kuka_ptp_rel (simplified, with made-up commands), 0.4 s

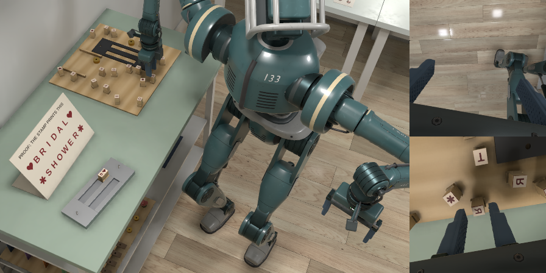R joints 24 132 -101 136 -113 17 89, 52 -468 70, 1 0 -100, -95 -30 -1, 30. L joints -38 84 65 120 100 -116 27, 296 433 302, 0 0 -100, 0 -100 0, 110. Torso joints 378. Base. Camera 1044 499 1456, -50 -35 -79, -63 78 5

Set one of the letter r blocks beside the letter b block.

R: PTP_REL {A1 4.52, A2 -2.56, A3 -3.45, A4 -1.13, A5 -4.85, A6 2.33, A7 3.41}
L: PTP_REL {A1 0.02, A2 0.01, A3 0.03, A4 0.06, A5 0.04, A6 -0.03, A7 0.07}
